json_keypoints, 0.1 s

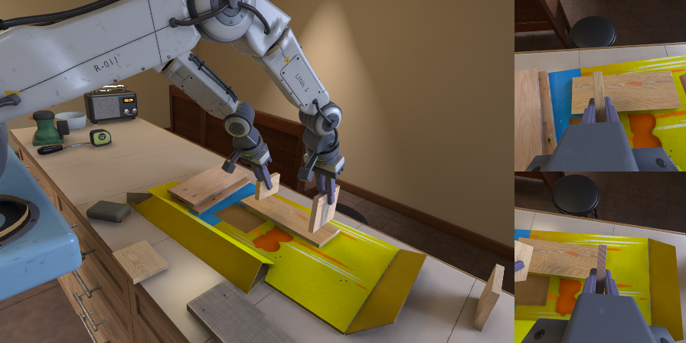R 911 -268 142, 42 3 -91, 6 -100 0, 13. L 903 -73 104, 51 2 -86, 4 -100 0, 15. Camera 290 -596 494, 68 62 -40, 70 -71 8
{"right": {"points": [860.3, -271.3, 250.7, 909.6, -251.5, 141.8, 911.6, -284.8, 141.8]}, "left": {"points": [841.2, -75.1, 206.6, 903.5, -90.3, 103.7, 901.9, -55.2, 103.5]}}

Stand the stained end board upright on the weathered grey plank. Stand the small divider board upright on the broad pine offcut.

{"right": {"points": [808.1, -292.2, 260.6, 855.1, -271.5, 151.6, 859.3, -291.1, 151.6]}, "left": {"points": [789.6, -82.1, 215.5, 851.6, -78.8, 112.3, 847.5, -59.3, 112.4]}}
